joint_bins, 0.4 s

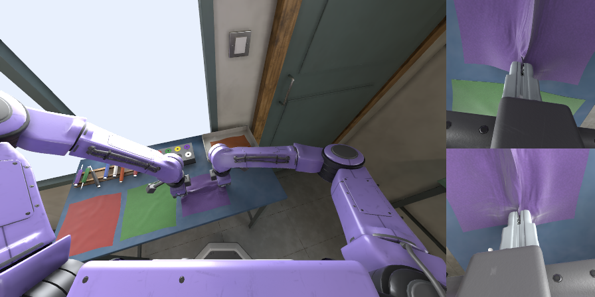R joints 79 20 82 102 -73 -97 9, 411 5 33, 0 0 -100, 97 26 0, 2. L joints 129 27 27 128 -70 -44 13, 368 170 33, 0 0 -100, -97 -26 0, 2. Torso joints 743. Base. Head 0 52. Camera 126 0 652, 62 0 -79, 0 -100 0

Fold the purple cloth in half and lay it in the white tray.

147 134 136 142 146 118 137 3 157 137 135 140 154 109 123 0 128 128 128 128 128 128
